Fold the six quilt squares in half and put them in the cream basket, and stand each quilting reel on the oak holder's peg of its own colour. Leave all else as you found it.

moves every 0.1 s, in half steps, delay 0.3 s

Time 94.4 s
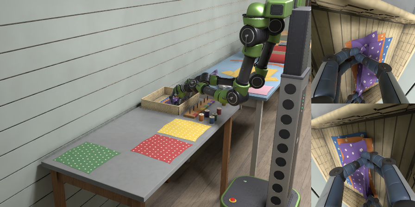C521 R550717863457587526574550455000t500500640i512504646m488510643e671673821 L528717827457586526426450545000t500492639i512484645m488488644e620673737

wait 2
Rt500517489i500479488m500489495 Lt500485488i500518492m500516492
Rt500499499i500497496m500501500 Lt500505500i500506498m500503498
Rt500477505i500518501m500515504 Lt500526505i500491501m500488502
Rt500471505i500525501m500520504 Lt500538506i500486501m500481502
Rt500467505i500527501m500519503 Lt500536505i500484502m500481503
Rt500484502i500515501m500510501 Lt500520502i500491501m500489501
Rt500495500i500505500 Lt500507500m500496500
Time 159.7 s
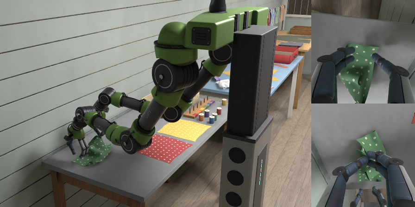C521 R423703679500600500588500452000t500503642i512515645m488515645e521656644 L402713640500600500414501550037t500528645i512474646m488473647e479659570

L505530515500502500500
L506526513
L503522509500504500500
L503516507
L501512503
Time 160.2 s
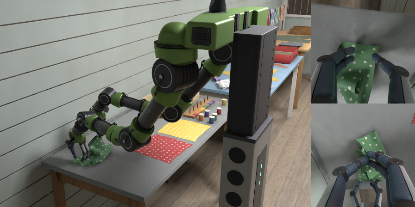C521 R423703679500600500588500452000t500503642i512515645m488515645e521656644 L402720644500600500414500551037t500528645i512474646m488473647e478657572

hold
L501504498
Lm500501500
hold
hold
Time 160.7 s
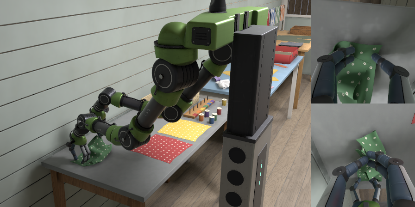C521 R423703679500600500588500452000t500503642i512515645m488515645e521656644 L403723645500600500415500553038t500528645i512474647m488473646e477656573

Lt500496500i500505500m500505500
hold
Lt500496500
Lt500496500i500505500m500505500
Lt500496500i500505500
Lt500496500i500505500m500505500
Lt500496500i500506499m500505500
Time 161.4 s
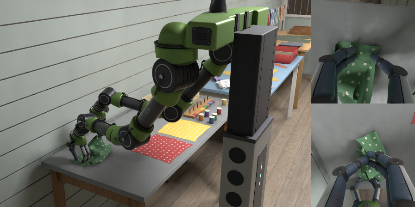C521 R423703679500600500588500452000t500503642i512515645m488515645e521656644 L403723645501600500415500553032t500524645i512476647m488475646e477656574

Lt500496500i500502499m500505500
Lt500496500m500505500
Lt500496500m500505500
Lt500496500m500501500
Lt500496500
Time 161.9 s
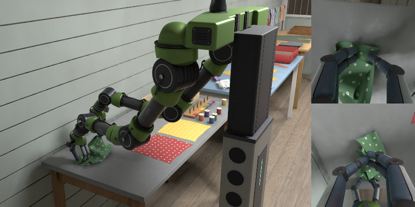C521 R423703679500600500588500452000t500503642i512515645m488515645e520656644 L403723645501600500415501553022t500519645i512479647m488480647e477656574

Lt500496500m500499500
Lt500496500
Lt500495500i500499500
Lt500495500
Lt500495500
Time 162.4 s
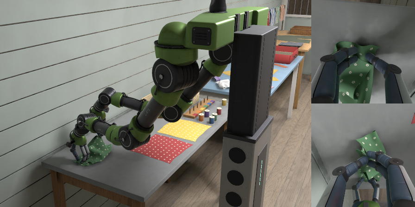C521 R423703679500600500588500452000t500503642i512515645m488515645e520656644 L402723645500600500415500553016t500513645i512479646m488480646e477656574

Lt500494500
Lt500498499
Lt500486493i500511497m500511497
L505504496t500475484i500521493m500521492
Lt500469478i500527489m500527488
Lt500477483i500522490
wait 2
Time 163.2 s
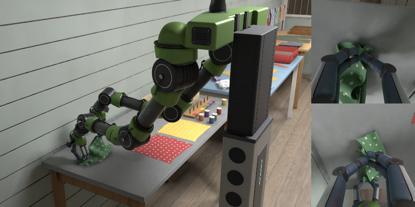C521 R423703679500600500588500452000t500503642i512515645m488515645e521656644 L403723645500600500415500553000t500499641i512485645m488487645e477656573

hold
R501496498 L501492498
R501492498 L499482497
R501488498 L500470496
R503486499 L499460494
R503486499500502500500 L499454494
R504486500 L499452494
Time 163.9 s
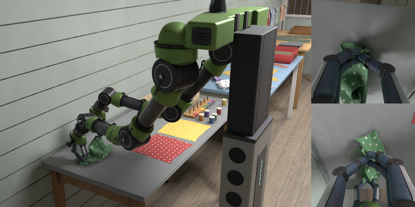C521 R422703679500600500588500452000t500503642i512515645m488515645e520656644 L403722645500600500415500553000t500498640i512487644m488488644e477657573

R504486500 L499454494
R503486502500502500500 L497454493
R505486503 L498454492
R505486503500502500500 L497452491
R505486503500502500500 L497454491
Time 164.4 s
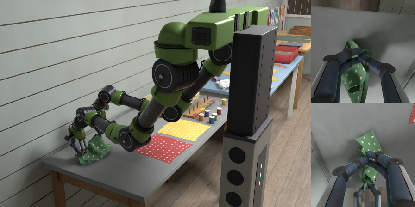C521 R423700679500600500587500451000t500503642i512515645m488515645e520656644 L402713644500600500415500553000t500498640i512487644m488488644e478657572

R507486504 L496454488
R507486504500502500500 L496454488
R508484505500502500500 L496452488
R509468504 L498444492502500501500
R512448503502502501500 L502434494501500503500
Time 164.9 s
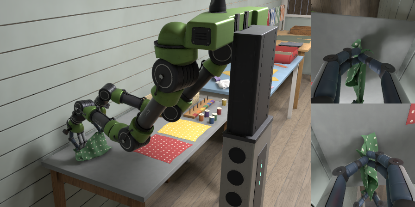C521 R423698680500600500587500450000t500503642i512515645m488515645e520656644 L401704642500600500415500553000t500498640i512487644m488488644e477657572

R514434504503504502500 L504426498
R514428504 L506424499501500503500
R511428505502504504500 L506424499501500503500
R508426505 L503426499502500504500
R507428507 L501426498
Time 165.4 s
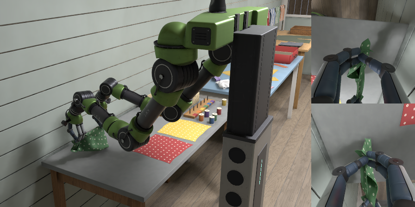C521 R425689681499600501586502448000t500503642i512515645m488515645e521656645 L401691641499600501415499553000t500498640i512487644m488488644e476657572

R505426508502502501500 L500424500
R502428508503500502500 L499424502501500503500
R499426509 L496424502501500503500
R496428509503500502500 L494426501501500503500
R495426511 L491424503502500504500
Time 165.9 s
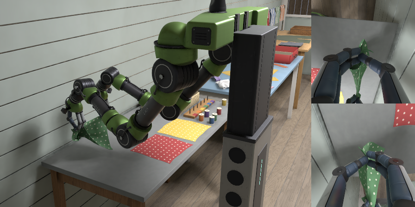C521 R426675682497600502585504447000t500503642i512515645m488515645e519655646 L401676642497600502415496553000t500498640i512487644m488488644e475655574

R492428512501500503500 L488424504
R490428512502500504500 L485424505502500504500
R485428512 L482426505
R485428512 L480428506501500503500
R484436511502500501500 L480436506501500503500
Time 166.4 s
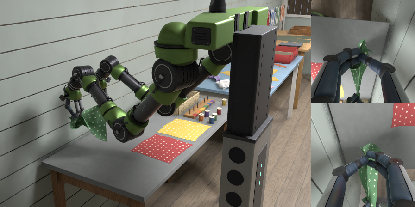C521 R424662683495600503585506447000t500503642i512515645m488515645e513650648 L400662643495600504415494553000t500498640i512487644m488488644e471650578

R487448509502500501500 L482446505
R490462508 L486460503
R494472506502500501500 L491472499
L495484497
L498492496
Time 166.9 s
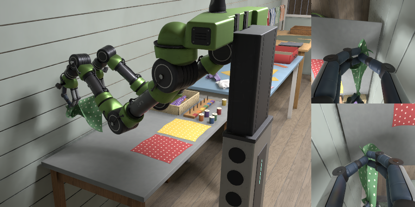C521 R420648685493600504585508447000t500503642i512515645m488515645e507643650 L396648646493600505415492553000t500498640i512487644m488488644e466643583

R503496502
hold
hold
hold
hold
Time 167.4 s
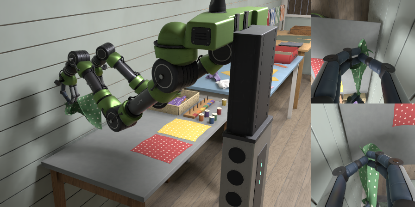C521 R420645685493600504585508447000t500503642i512515645m488515645e506641650 L395645646493600505415492553000t500498640i512487644m488488644e464641584

hold
hold
hold
hold
hold
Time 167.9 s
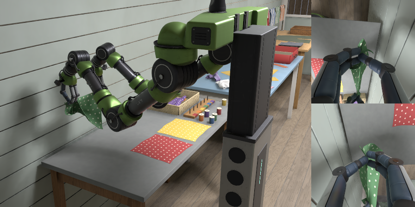C521 R420645685493600504585508447000t500503642i512515645m488515645e506641650 L395645646493600505415492553000t500498640i512487644m488488644e464641584

hold
hold
hold
hold
Lt500480487m500487503
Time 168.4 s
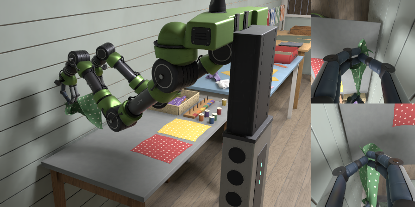C521 R420645685493600504585508447000t500503642i512515645m488515645e506641650 L395645646493600505415492553000t500498640i512487644m488488644e464641584

hold
hold
hold
hold
hold
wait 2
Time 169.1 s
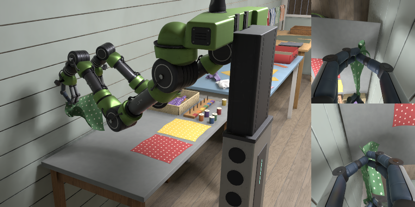C521 R420645686493600504585508447000t500503642i512515645m488515645e506641651 L395645646493600505415492553000t500493639i512485645m488476647e464641584

hold
hold
hold
hold
hold
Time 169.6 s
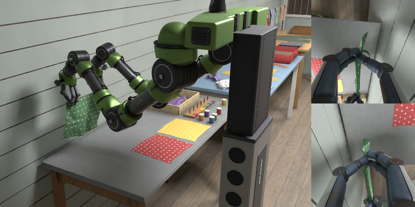C521 R420645686493600504585508447000t500503642i512515645m488515645e506641651 L395645646493600505415492553000t500493639i512485645m488476647e464641584

hold
hold
hold
hold
hold
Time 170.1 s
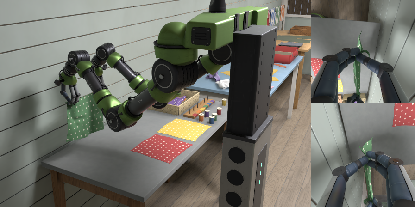C521 R420645686493600504585508447000t500503642i512515645m488515645e506641651 L395645646493600505415492553000t500493639i512485645m488476647e464641584

hold
hold
hold
hold
hold
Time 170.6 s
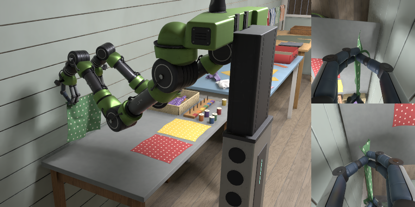C521 R420645686493600504585508447000t500503642i512515645m488515645e506641651 L395645646493600505415492553000t500493639i512485645m488476647e464641584

hold
hold
hold
hold
hold
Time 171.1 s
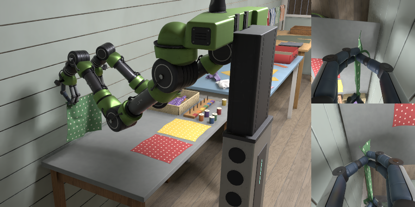C521 R420645686493600504585508447000t500503642i512515645m488515645e506641651 L395645646493600505415492553000t500493639i512485645m488476647e464641584

hold
hold
hold
hold
hold
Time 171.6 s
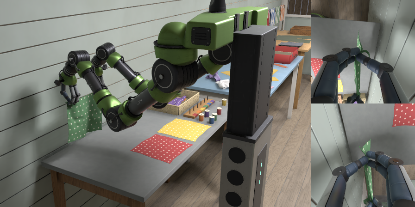C521 R420645686493600504585508447000t500503642i512515645m488515645e506641651 L395645646493600505415492553000t500493639i512485645m488476647e464641584

hold
hold
hold
hold
hold
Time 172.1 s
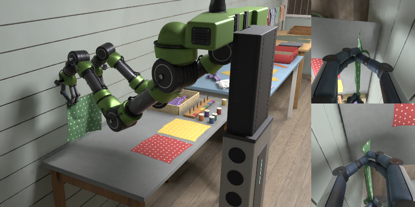C521 R420645686493600504585508447000t500503642i512515645m488515645e506641651 L395645646493600505415492553000t500493639i512485645m488476647e464641584

hold
hold
hold
hold
hold
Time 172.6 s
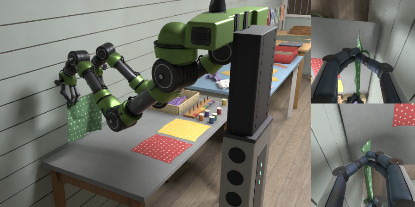C521 R420645686493600504585508447000t500503642i512515645m488515645e506641651 L395645646493600505415492553000t500493639i512485645m488476647e464641584

hold
hold
Lm500506500
Lm500515500
Lm500515499
Lm500514498
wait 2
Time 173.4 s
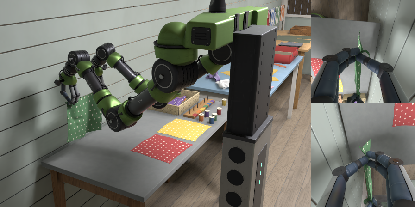C521 R420645686493600504585508447000t500503642i512515645m488515645e506641651 L395645646493600505415492553000t500493639i512485645m488480647e464641584

hold
hold
hold
hold
B500499500
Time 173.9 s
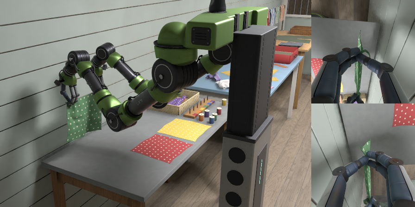C521 R420645686493600504585508447000t500503642i512515645m488515645e506641651 L395645646493600505415492553000t500493639i512485645m488483648e464641584

B500495500
B500490500
B500485500
B500479500
B500473501
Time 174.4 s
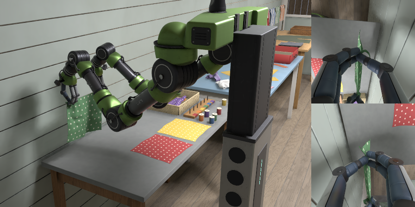C521 R420645686493600504585508447000t500503642i512515645m488515645e506641651 L395645646493600505415492553000t500493639i512485645m488483648e465641585

B500468501
B500464500
B500459500
B500455501
B500450501
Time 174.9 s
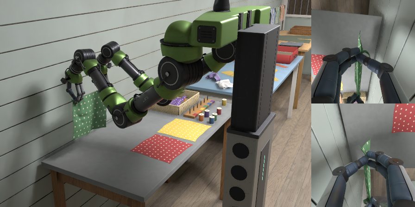C521 R426645695493600504585508448000t500503642i512515645m488515645e512641661 L401645655493600505415492553000t500493639i512485645m488483648e471641594

B500446501
B500442501
B500439501
B500435500
B500432500
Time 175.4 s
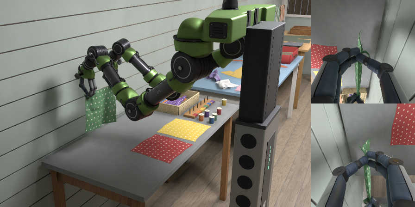C521 R438645715493600505585508448000t500503642i512515645m488515645e524641681 L413645675493600505415492552000t500493639i512485645m488483648e483641614

B500430501
B500428501
B500427501
B500425501
B500424501
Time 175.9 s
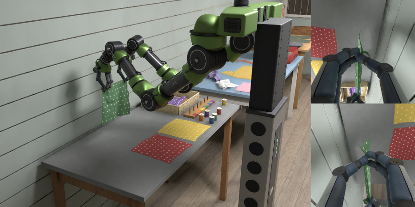C521 R455645744493600504585508448000t500503642i512515645m488515645e541641709 L431645704493600505415492552000t500494639i512485645m488483648e501641643

B500423501
B500423501
B500423501
B500424501
B500425501
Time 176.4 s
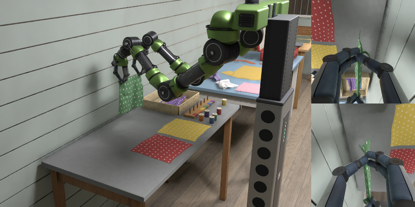C521 R475645776493600504585508448000t500503642i512515645m488515645e561641742 L451645736493600505415492552000t500494639i512485645m488483648e521641675

B500426501
B500427501
B500429501
B499432501
B499435500
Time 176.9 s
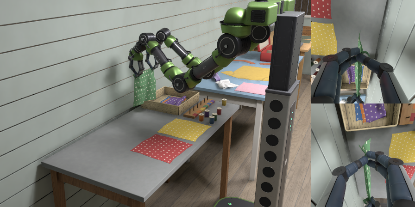C521 R495645809493600504585508449000t500503642i512515645m488515645e581641775 L471645769493600504415492552000t500494639i512485645m488483648e541641708

B500439500
B501442501
B500446501
B500449501
B500454500
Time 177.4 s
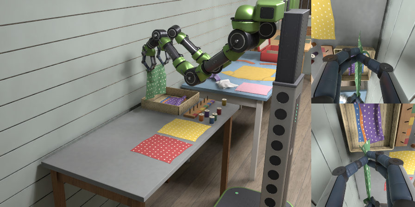C521 R513645839493600504585508449000t500503642i512515645m488515645e599641805 L489645799493600504415492551000t500493639i512485645m488483648e559641738

B500458501
B500463501
B500468501
B500473500
B500478500
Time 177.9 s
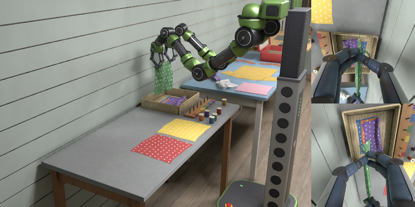C521 R525645860493600504586508449000t500503642i512515645m488515645e611641826 L501645820493600504414492551000t500493639i512485645m488483648e571641759

B500484500
B500489500
L497500493502500501500
hold
hold
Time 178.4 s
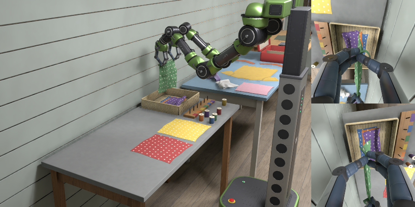C521 R532646872493600504586508449000t500503642i512515645m488515645e618641838 L508645831493600504414492551000t500493639i512485645m488483648e578641771

hold
L500498496
hold
hold
hold
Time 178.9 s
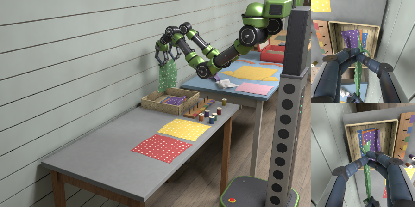C521 R532645872493600504586508449000t500503642i512515645m488515645e619641839 L508645832493600505414491551000t500493639i512485645m488483648e579641772

hold
R501498498 L501498498
hold
R497500505 L497502505
R487502516 L488506511
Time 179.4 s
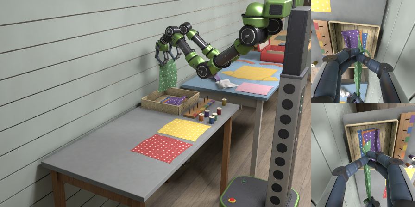C521 R532645872493600504586508449000t500503642i512515645m488515645e619641839 L508645832493600505414491551000t500493639i512485645m488483648e579641771

R477508528501500503500 L479514522501500503500
R468514539502500504500 L470522531502500504500
R463520543504500505500 L466530535
R463522543504502505500 L466532535502502504500
R466526538504502505500 L469534530502502504500
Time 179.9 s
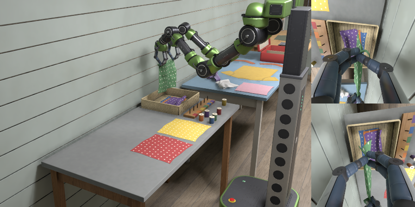C521 R529646875492600504586509449000t500503642i512515645m488515645e618640840 L506646835492600505414491551000t500493639i512485645m488483648e578640772

R471530534504502505500 L472536525503502507500
R477534525 L477540521
R480536520502500504500 L480544516
R483544515 L484548511
R484552514 L484554506501500503500
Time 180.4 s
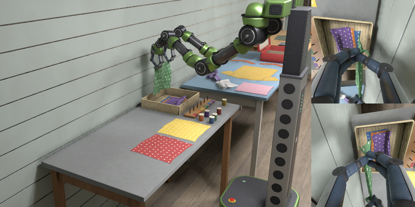C521 R522652882490599506585512449000t500503642i512515645m488515645e616636843 L499653842490599507415488552000t500493639i512485645m488483648e577637774

R488558511 L485558505
R489560510 L488562504
R497556505 L492560502
R504550500 L497556498
R518542490 L508550491
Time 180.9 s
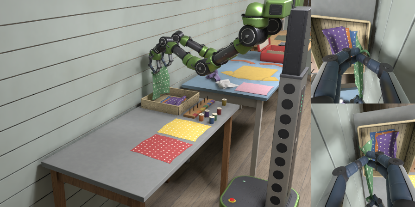C521 R518662885489599507585513449000t500503642i512515645m488515645e616636843 L496664844488599507415486552000t500493639i512485645m488483648e577637774

R534538481 L524544482
R541534477 L535540475500500500500
R545534474 L539540473
R542536475499500497500 L536540473499500497500
R541540477498500496500 L535542475498500496500
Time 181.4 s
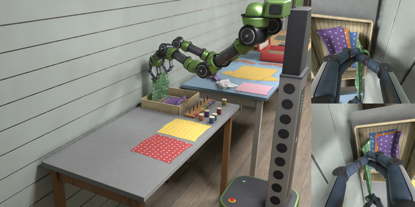C521 R520672884489599507585513449000t500503642i512515645m488515645e619641842 L497674844488599507415486551000t500493639i512485645m488483648e579640772

R539540477 L535542475
R539540477498500496500 L535544475498500496500
R539540477498500496500 L536542473498500496500
R541538477498500496500 L538542474498500496500
R541538477498500496500 L538542474497500498500
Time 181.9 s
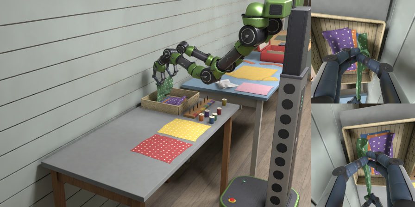C521 R528680879490599506585512448000t500503642i512515645m488515645e627649839 L504682839490599507415488551000t500493639i512485645m488483648e585648767

R541538477498500496500 L538542474497500498500
R539538477498500496500 L535540475497500498500
R539540477 L536542473498500496500
R539540477498500496500 L535540475498500496500
R540540478 L536542473498500496500
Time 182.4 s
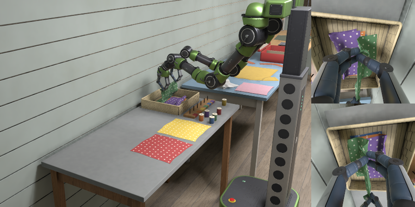C521 R536688874492600504585509448000t500503642i512515645m488515645e634656835 L512691835492600505415490551000t500493639i512485645m488483648e590655763

R537534479498500496500 L532536476498500496500
R534530481 L529532478
R523522486499500497500 L523524484497502498500
R518516490 L515518488
L510510492
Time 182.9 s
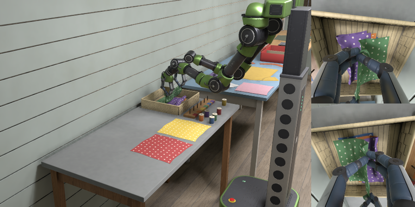C521 R543696870494600503585506448000t500503642i512515645m488515645e641661832 L519699830495600504415493551000t500493639i512485645m488483648e596660758

R507504497
L502502497500500500500
hold
hold
R494500506 L494500501
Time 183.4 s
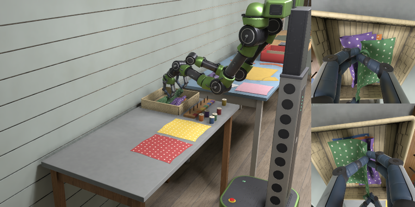C521 R546699868495600503585505448000t500503642i512515645m488515645e644663831 L521702829495600503415495552000t500493639i512485645m488483648e598662756

R485500512502500501500 L487502506501500503500
R473502520502500504500 L478504512502498504500
R465506525504498505500 L470508517504498505500
R461508527504498505500 L468510517503498507500
R459512526504498505500 L466510519503500507500
R459512526505500508500 L468512517503500507500
